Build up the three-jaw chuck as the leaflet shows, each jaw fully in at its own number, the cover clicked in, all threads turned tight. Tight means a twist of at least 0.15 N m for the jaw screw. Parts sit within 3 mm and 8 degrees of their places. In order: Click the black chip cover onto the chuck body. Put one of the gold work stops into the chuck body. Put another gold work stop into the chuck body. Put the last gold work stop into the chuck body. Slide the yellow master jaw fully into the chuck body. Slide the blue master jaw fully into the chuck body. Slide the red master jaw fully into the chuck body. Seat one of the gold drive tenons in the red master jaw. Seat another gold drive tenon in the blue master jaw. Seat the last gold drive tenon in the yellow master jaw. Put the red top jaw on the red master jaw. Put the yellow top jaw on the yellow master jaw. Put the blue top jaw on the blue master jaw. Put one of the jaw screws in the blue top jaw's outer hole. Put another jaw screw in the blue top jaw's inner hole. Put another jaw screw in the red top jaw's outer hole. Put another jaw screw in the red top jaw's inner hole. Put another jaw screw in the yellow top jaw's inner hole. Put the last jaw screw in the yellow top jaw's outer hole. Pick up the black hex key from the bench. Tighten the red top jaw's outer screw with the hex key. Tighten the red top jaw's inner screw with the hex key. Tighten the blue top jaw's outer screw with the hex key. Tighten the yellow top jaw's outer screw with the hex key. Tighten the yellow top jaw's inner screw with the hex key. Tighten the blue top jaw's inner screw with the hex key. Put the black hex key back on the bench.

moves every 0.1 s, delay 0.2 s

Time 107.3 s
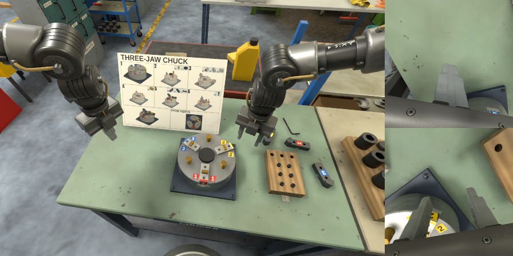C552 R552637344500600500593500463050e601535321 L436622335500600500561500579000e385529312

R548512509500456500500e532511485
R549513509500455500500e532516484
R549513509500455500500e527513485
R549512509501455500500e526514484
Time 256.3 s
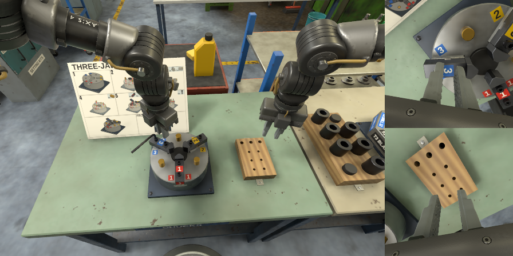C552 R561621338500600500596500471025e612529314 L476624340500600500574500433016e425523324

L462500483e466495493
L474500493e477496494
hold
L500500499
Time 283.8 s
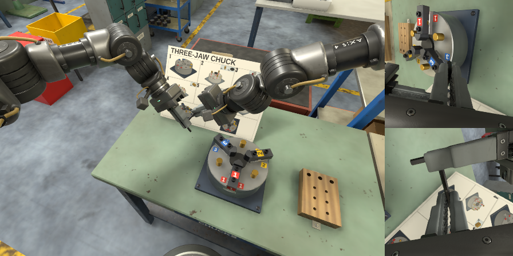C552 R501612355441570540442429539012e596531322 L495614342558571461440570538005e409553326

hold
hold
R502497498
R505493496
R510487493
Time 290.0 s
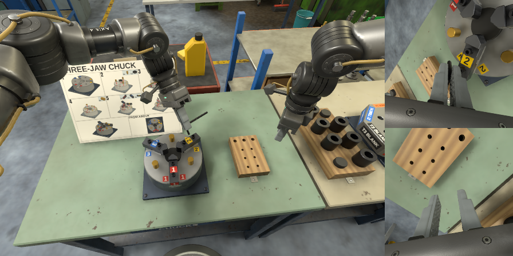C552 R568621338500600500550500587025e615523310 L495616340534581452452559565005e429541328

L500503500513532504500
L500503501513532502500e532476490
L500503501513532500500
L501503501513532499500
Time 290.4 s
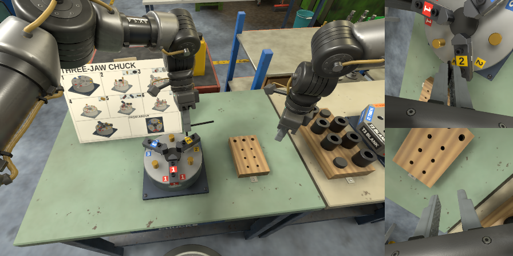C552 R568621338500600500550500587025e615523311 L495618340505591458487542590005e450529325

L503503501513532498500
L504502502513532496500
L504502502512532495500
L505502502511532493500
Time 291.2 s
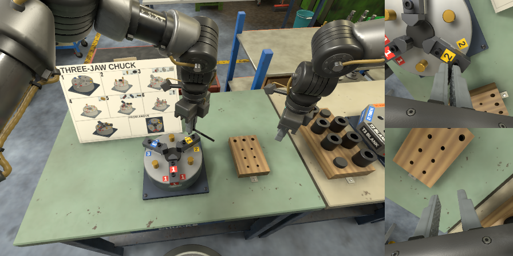C552 R568621338500600500550500587025e615523311 L498620342494600494566509575005e453517321

L503501500503513496500
hold
hold
L500499500500500500500
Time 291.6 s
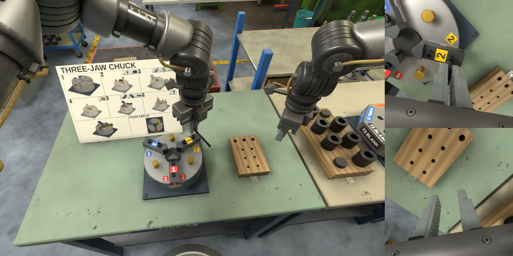C552 R568621338500600500550500587025e615523310 L499620342500600500581500558005e451515321

hold
hold
L501502501495498496500
L502504501489496493500
L500506502485496490500
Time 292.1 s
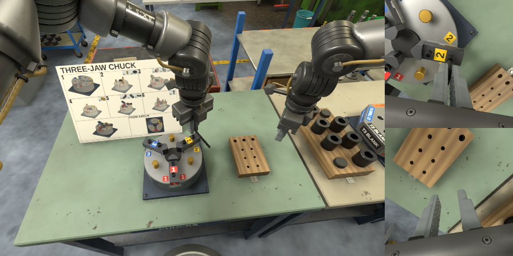C552 R568621338500600500550500587025e615523311 L499620342501600499581500558005e450516321

L499507502485498489500
L499506502490499492500
L500505500
L501503499
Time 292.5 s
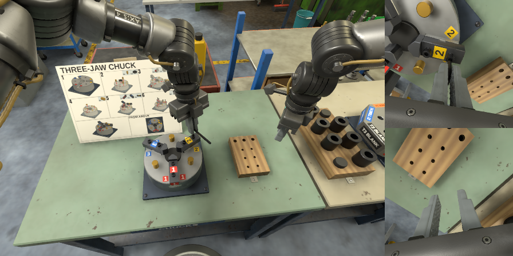C552 R568621338500600500550500587025e615523310 L499623342514597481579500561005e442523325

L501503499
L500502501
L499502501501500500500
L499502501505500503500
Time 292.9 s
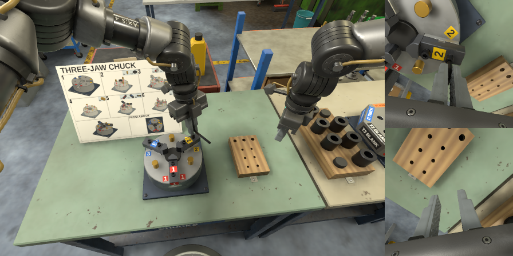C552 R568621338500600501550500587025e615523311 L499624343515597481579500561005e442524325

L500502499510500507500
L501503498513500510500
L501503498513500511500
L501505499509500508500
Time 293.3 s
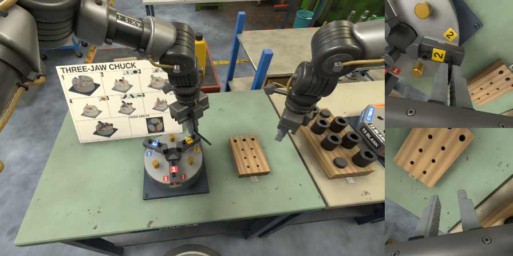C552 R568621338500600501550500587025e615523311 L500624343508599491579499561005e446521324

L500506499505500505500
hold
hold
hold
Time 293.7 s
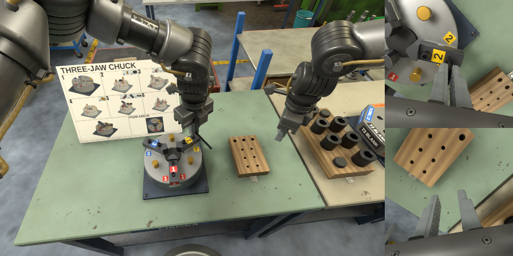C552 R568621338500600501550499587025e615523311 L500624342500600500579500561005e452519323

L500503500
L500500500
L500497500
L500494500
L499492499
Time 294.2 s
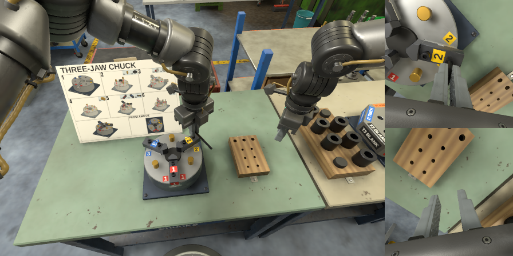C552 R568621338500600500550500587025e615523311 L500624342500600500579500561005e452519322

L499492499
L500495499
hold
hold
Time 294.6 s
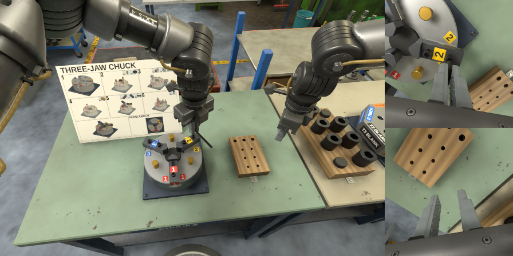C552 R568621338500600500550500587025e615523311 L500621342500600500579500561005e451517322

hold
hold
L499500501496494496500
L499500501491488492500
L498503503487489488500e468516510
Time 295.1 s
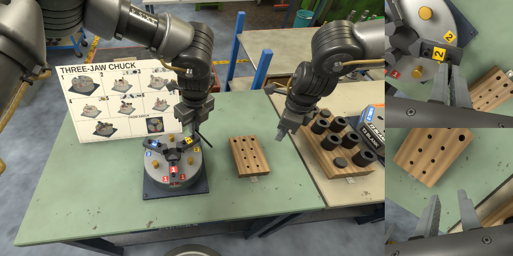C552 R568621338500600500550500587025e615523311 L500621342500600500579500561005e450518322

L497506503487495487500
L498506502491499490500
L500505500
L502503498499500499500
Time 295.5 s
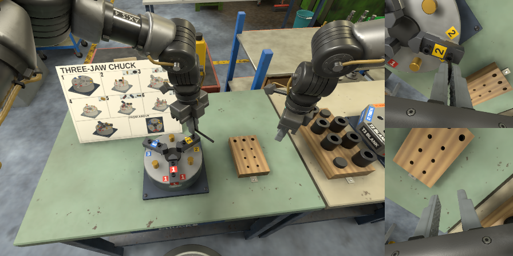C552 R568621338500600500550500587025e615523310 L499622343515598485571500570005e439524325

L501503499
hold
L498502502501500501500
L499502501505500504500
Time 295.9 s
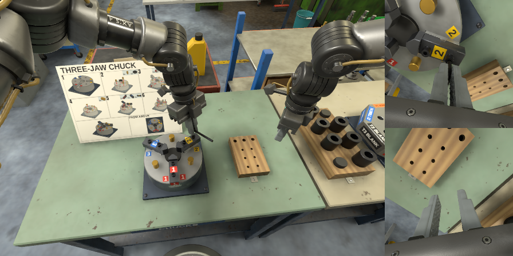C552 R568621338500600501550500587025e615523311 L499624343517597483571500570005e438525326

L500502500509500509500
L501501499512500512500
L501502499512500512500
L501503499509500509500
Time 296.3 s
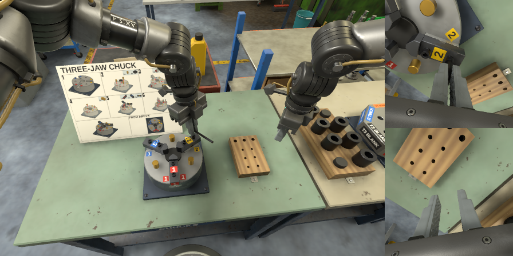C552 R568621338500600500550500587025e615523311 L500624343511599490572499570005e445522324

L501504499
L500502500502500502500
L500502500
L500502500500500500500
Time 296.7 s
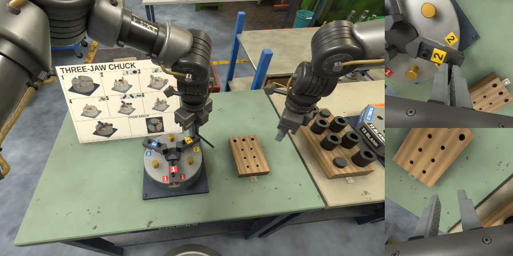C552 R568621338500600500550500587025e615523311 L500625342500600500571500570005e451521323

hold
hold
L500502500500500500511
hold
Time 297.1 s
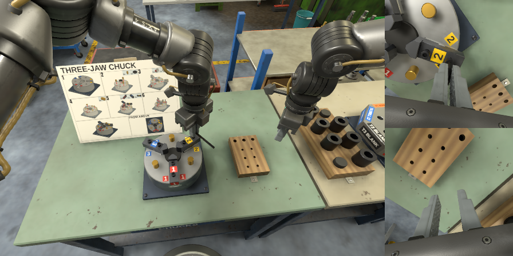C552 R568621338500600501550500587025e615523311 L500625342500600501571500570005e451521323

hold
hold
L495499505
L486496513
L490496522
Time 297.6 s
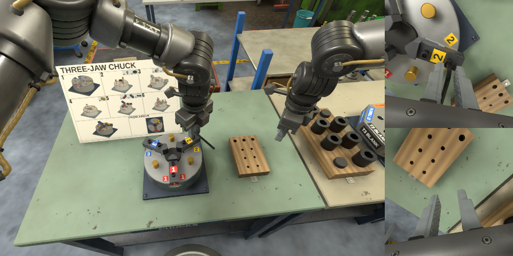C552 R568621338500600500550500587025e615523310 L500625342500600501571500570016e451521323

L508497528
L527499518499500500484e527515499
L537500495e528512497
L533500473500500500500e519504496
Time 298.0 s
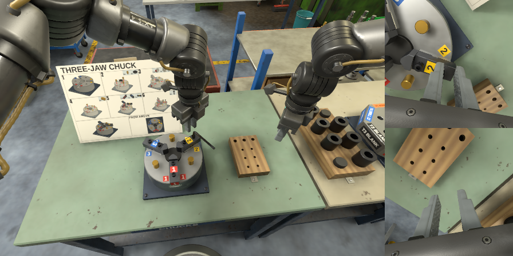C552 R568621338500600500550499587025e616523311 L500624351500600501571500570016e455523323

L521500462e509496496
L508499468
L501499482
hold
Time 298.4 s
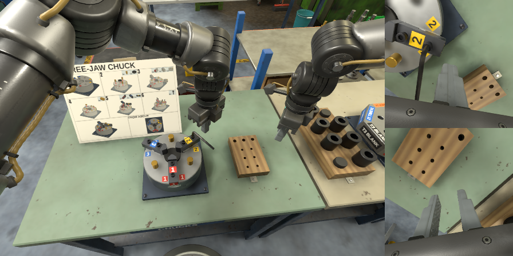C552 R568621338500600500550500587025e615523311 L510624341500600500571500570000e458523322

hold
L501501500
L499500498
L494500490
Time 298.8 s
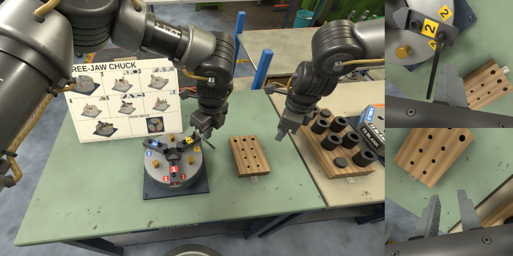C552 R568620338500600500550500587025e615523310 L511624339500600500571500570000e459523321

L486500483
L472501480
L460500484
L451500503500498500500
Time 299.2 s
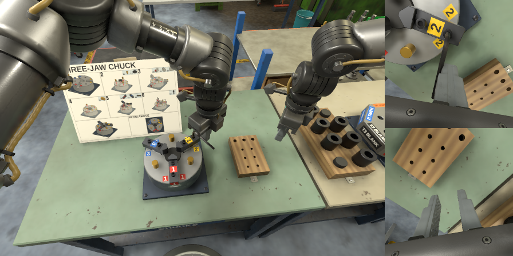C552 R568621338500600500550500587025e615523311 L509624336500600500571500570000e456523322

L452500523500497500500
L469501545500496500500e479502503
L495500554499496500500e508505501
L526500548500496501500
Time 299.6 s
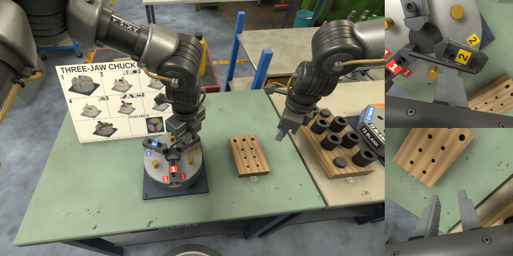C552 R568620338500600501550500587025e615523311 L490624338500600501570499572000e439521325

L548500530500496501500
L556500499501496500500
L550500473501495500500
L525500451501495500500
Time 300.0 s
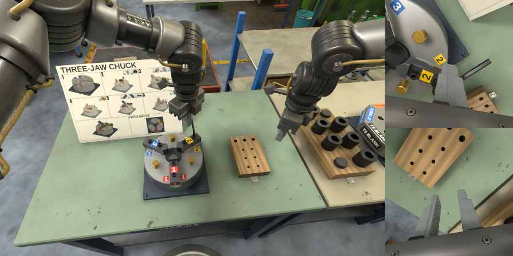C552 R568621338500600500550500587025e615523310 L497624353500600500566500575000e450525324

L498500444500496500500e488492501
L467500455500496499500e462490506
L450500475500496499500e451492507
L445500506499495500500e449495506
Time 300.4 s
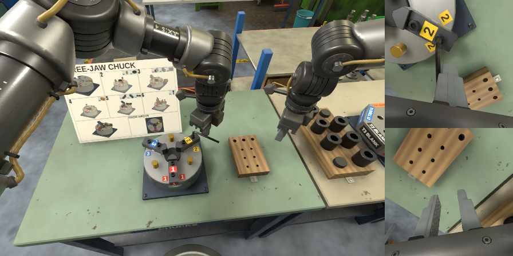C552 R568621338500600500550500587025e615523311 L508625339499600501561500579000e456525323

L454500532499495500500e463498503
L480500550499496500500
L507500554500496500500
L537500541500496501500
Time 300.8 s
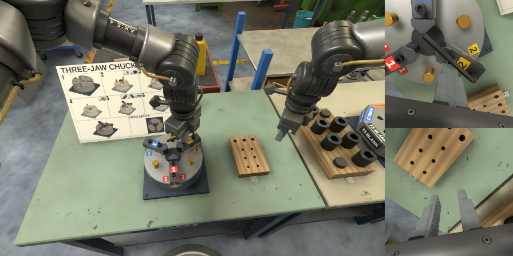C552 R568621338500600500550500587025e616523311 L491625338500600500556500583000e440523325

L553500519501496501500
L554500487501496500500
L542500463501495500500
L514500447500495500500e500496499
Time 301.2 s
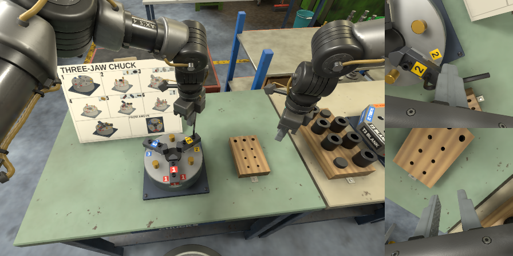C552 R568621338500600500550500587025e615523310 L502625353499600500551500586000e455528324

L486500446500496500500e478492503
L458500464500496499500e456492507
L445501487500496499500e447494507
L448500518500495500500
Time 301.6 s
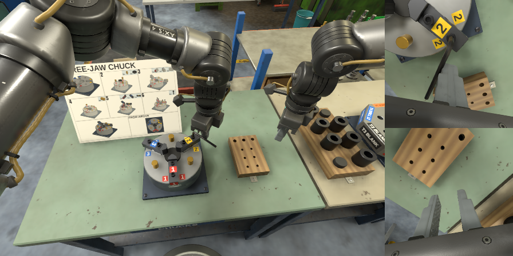C552 R568621338500600500550500587025e615523311 L506625334499600501546500589000e450526325

L462501540499496500500
L492500553499496500500
L519500551499496500500
L545500532500496501500
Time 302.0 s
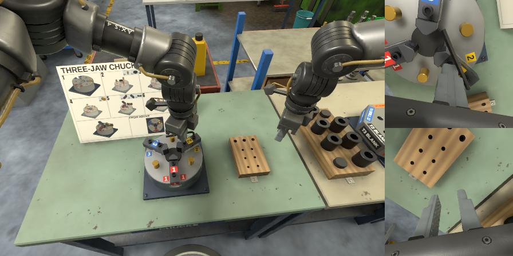C552 R568621338500600500550499587025e616523311 L490625339500600501541499591000e438526326

L556500507501496501500
L551500476501496500500e541502492
L533500454501495500500
L501500446501495500500
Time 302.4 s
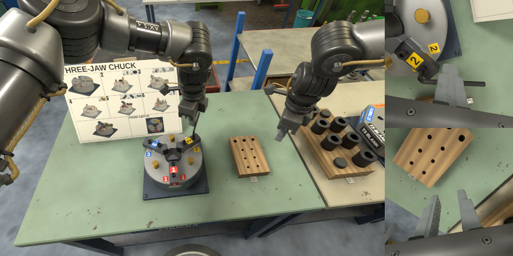C552 R568621338500600500550500587025e615523310 L504626352500600500536500593000e456530324

L474500450500496499500
L452500474500496499500
L444500498499496500500
L454500528499495500500
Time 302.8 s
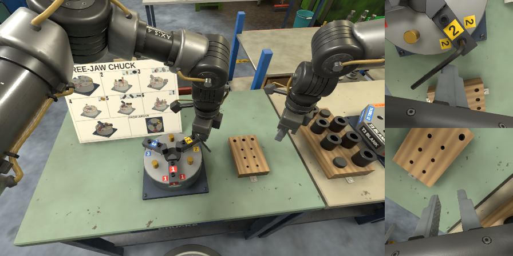C552 R568621338500600501550500587025e615523311 L504625333500600501530499595000e446528326

L472500548499495500500e482500501
L503501554500495500500
L530500547500496501500
L552500521500496501500
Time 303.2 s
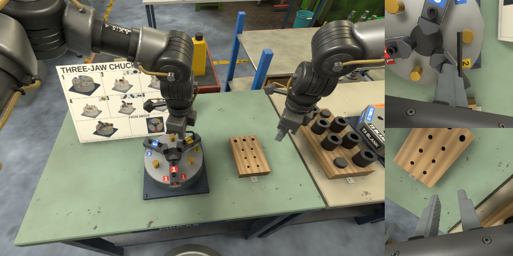C552 R568621338500600500550499587025e616523311 L489625344500600500524500597000e439528326

L557500496501496500500
L546500476
L526500471501499500500
L510500479
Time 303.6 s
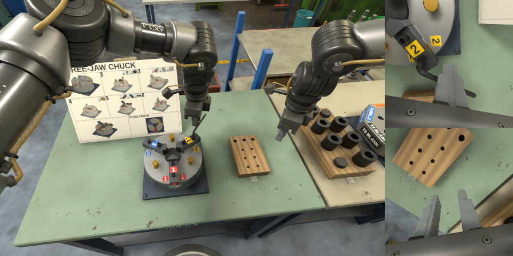C552 R568621338500600500550500587025e615523310 L506626351500600500519500598000e456532324

hold
L500500499
hold
hold
